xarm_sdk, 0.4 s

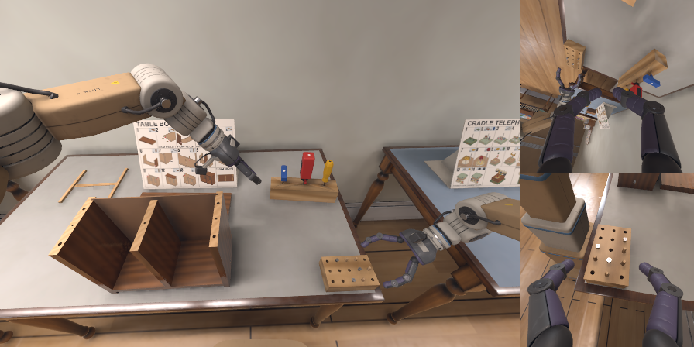R 347 -339 98, -13 76 -64, 99 17 0, 100, tips 0 -59 146, 0 57 147. L 493 14 305, 4 -59 -81, 89 39 -25, 16, tips 0 16 146, 0 -16 146. Base. Head 0 44. Camera 100 -2 700, 72 0 -70, 0 -100 0
right.set_servo_cartesian([347.0, -339.4, 98.0, 179.8, -50.2, 99.9])
right.set_gripper_position(671)
right.move_thumb(0.0, -58.8, 146.3)
right.move_index(0.0, 57.4, 146.7)
left.set_servo_cartesian([493.2, 13.9, 304.9, -163.1, 32.5, 123.2])
left.set_gripper_position(107)
left.move_thumb(0.0, 16.4, 145.6)
left.move_index(0.0, -16.1, 146.3)
base.move(0.0, 0.0, 0.0)
head.move(0.0, 44.0)

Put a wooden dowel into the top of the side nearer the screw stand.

right.set_servo_cartesian([348.0, -339.2, 85.4, 179.5, -50.0, 100.0])
right.set_gripper_position(481)
right.move_thumb(0.0, -47.9, 146.2)
right.move_index(0.0, 37.8, 146.6)
left.set_servo_cartesian([492.8, 14.2, 305.0, -163.1, 32.5, 123.3])
left.set_gripper_position(110)
left.move_thumb(0.0, 15.6, 145.5)
left.move_index(0.0, -16.1, 146.1)
base.move(0.0, -0.2, 0.0)
